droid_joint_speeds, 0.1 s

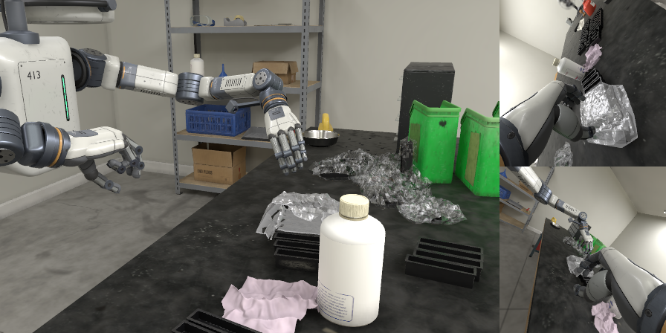R joints 19 46 1 108 106 -76 -44, 411 -154 185, 13 51 -85, 32 79 53, 24, tips 15 27 124, 23 66 126, 6 67 126, -10 40 66, -22 39 60. L joints 69 43 -58 66 98 -59 -65, 599 189 131, 35 -2 -94, -32 94 -14, 57, tips 15 -11 124, 21 -83 125, 4 -83 125, -12 -84 122, -27 -82 111. Torso joints 498. Camera 890 -741 425, -37 88 -29, 92 38 -1

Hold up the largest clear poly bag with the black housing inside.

[-0.13, -0.15, 0.11, -0.16, 0.19, -0.14, -0.56, 0.75, 0.000, 0.000, 0.000, 0.000, 0.000, 0.000, 0.000, 0.000, 0.000, 0.000, 0.000, 0.000, 0.000, 0.000, 0.000, 0.12, -0.36, -0.08, -0.53, -0.05, -0.22, -0.52, 0.40, 0.000, 0.000, 0.000, 0.000, 0.000, 0.000, 0.000, 0.000, 0.000, 0.000, 0.000, 0.000, 0.000, 0.000, 0.000, 0.000]
